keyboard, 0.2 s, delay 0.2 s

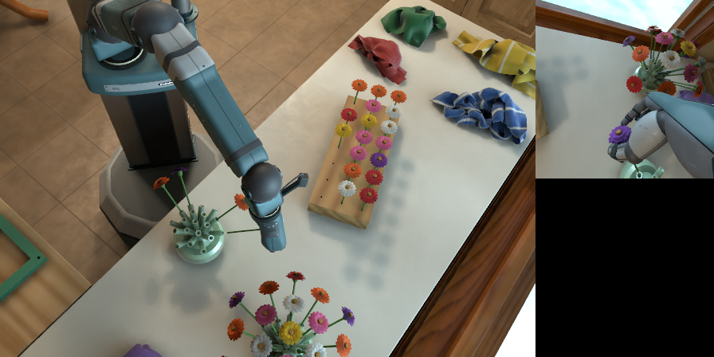R 40 1015 451, -1 86 50, 16 50 -85, 24, tips 15 19 124, 15 71 125, 7 44 67. Base. Camera 1177, 2 87 50, 100 -3 0

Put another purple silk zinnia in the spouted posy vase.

> a9 f6 s1 e1 x14
